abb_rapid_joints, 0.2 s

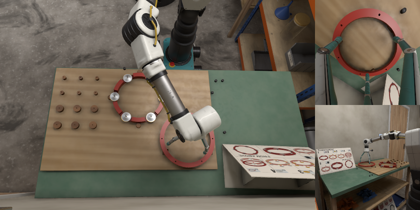R joints 110 12 -125 52 -59 74 104, 714 -44 59, 0 0 -100, -30 96 0, 175, tips 0 -94 200, 82 47 200, -82 47 199. Torso joints 257. Base. Camera 900 -238 1020, -33 5 -94, 0 100 6
MoveAbsJ [110.1,11.9,-124.9,51.7,-59.4,74.1,104.3], vmax, fine, tool0;
g_MoveTo 174.9;
Set_thumb [0.0,-94.3,199.6];
Set_index [81.9,46.8,199.8];
Set_middle [-82.0,46.9,199.3];
Set_torso [257.0];
Set_base [0.0,0.0,0.0];

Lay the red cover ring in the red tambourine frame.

MoveAbsJ [108.4,11.7,-125.2,51.4,-60.0,72.6,104.4], vmax, fine, tool0;
Set_thumb [0.0,-94.1,199.1];
Set_index [82.0,46.8,199.7];
Set_middle [-82.1,46.8,199.2];
Set_base [0.0,0.1,0.0];
